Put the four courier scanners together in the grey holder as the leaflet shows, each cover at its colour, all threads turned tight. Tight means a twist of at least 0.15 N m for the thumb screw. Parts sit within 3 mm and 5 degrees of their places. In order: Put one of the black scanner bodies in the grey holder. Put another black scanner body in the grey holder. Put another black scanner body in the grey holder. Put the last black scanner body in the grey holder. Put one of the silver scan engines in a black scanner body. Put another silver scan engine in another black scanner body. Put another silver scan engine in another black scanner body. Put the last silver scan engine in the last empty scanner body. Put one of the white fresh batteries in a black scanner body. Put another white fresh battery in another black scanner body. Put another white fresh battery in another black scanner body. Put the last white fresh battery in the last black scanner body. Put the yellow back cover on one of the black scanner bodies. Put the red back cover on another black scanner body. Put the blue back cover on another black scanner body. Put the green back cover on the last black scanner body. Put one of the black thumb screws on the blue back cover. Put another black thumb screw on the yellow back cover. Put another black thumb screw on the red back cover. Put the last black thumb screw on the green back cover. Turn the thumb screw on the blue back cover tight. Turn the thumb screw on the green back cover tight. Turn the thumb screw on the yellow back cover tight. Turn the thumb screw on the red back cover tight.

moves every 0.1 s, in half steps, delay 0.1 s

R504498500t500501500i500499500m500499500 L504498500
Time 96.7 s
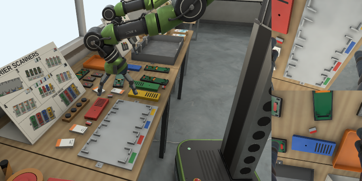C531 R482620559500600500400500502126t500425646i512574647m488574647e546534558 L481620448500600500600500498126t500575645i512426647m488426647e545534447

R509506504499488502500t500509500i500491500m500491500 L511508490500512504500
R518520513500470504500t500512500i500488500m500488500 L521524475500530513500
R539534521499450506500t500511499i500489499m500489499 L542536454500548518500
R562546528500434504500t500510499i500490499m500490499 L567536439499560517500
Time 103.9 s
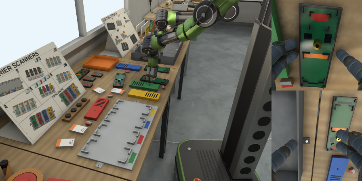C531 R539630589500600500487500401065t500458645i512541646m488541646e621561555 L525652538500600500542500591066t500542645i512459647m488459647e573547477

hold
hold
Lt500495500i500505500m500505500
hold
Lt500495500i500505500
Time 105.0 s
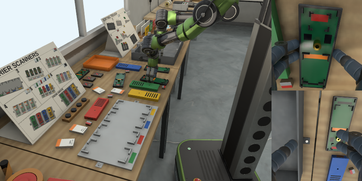C531 R539630589500600500487500401065t500458645i512541646m488541646e621561555 L525653538500600500542500591054t500535645i512464646m488464646e572547477

hold
L504486497i500508499m500508499
L504466497
L501442498
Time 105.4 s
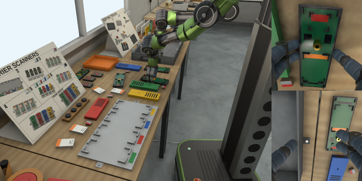C531 R539630589500600500487500401065t500458645i512541646m488541646e621561555 L525651538500600500542500591053t500535645i512464647m488464647e573548477

L501428498
L502436496
L504460497
hold
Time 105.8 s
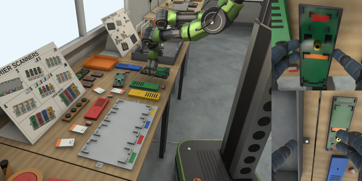C531 R539630589500600500487500401065t500458645i512541646m488541646e621561555 L525640538500600500542500591053t500535645i512465647m488465647e580552471

L500496500
hold
hold
B501502499
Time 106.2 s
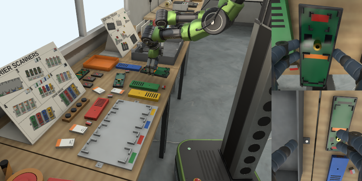C531 R539630589500600500487500401065t500458645i512541646m488541646e621561555 L525640538500600500542500591053t500535645i512465647m488465647e580552471

B506508495
B512517489
B518526483
B524534479
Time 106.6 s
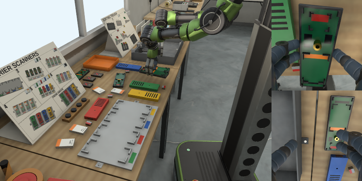C531 R538630586500600500483500401065t500458645i512541646m488541646e618561549 L522639535500600499544501590053t500535645i512465647m488465647e574552466

B529541475
B533547471
B536550468
B537552467
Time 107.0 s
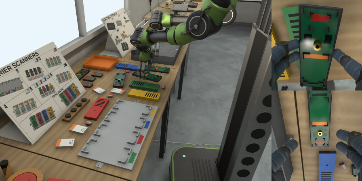C531 R530630573500600500475500403065t500458645i512541646m488541646e607561531 L510639524500600500552500586053t500535645i512465647m488465647e557552452

B538553466
B538553466
B537551468
B534548470
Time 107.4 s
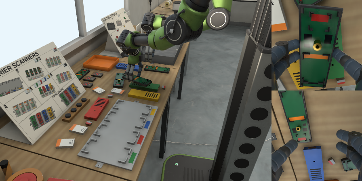C531 R521630562500600500467500406065t500458645i512541646m488541646e596561515 L497639515500600500559500580053t500535645i512465647m488465647e540552441

B530543473
B525537477
B520529482
B515521487
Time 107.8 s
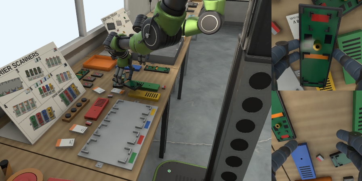C531 R513630553500600501459501409065t500458645i512541646m488541646e584561499 L485640508500600500565500576053t500535645i512465647m488465647e522553429

B508512492
hold
hold
hold
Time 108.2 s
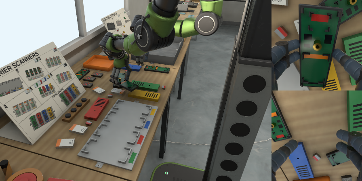C531 R511630551500600500458500409065t500458645i512541646m488541646e580561494 L482640506500600500567500574053t500535645i512465647m488465647e516553426

hold
hold
hold
hold
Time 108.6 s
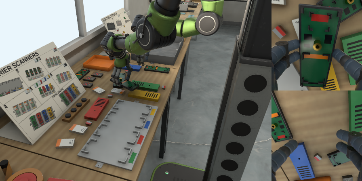C531 R512630551500600500458500409065t500458645i512541646m488541646e580561495 L483640507500600500567500574053t500535645i512465647m488465647e516552427

hold
hold
R518506513500498500500 L501498470500496500500
R533514529500494500500 L499498437500492500500
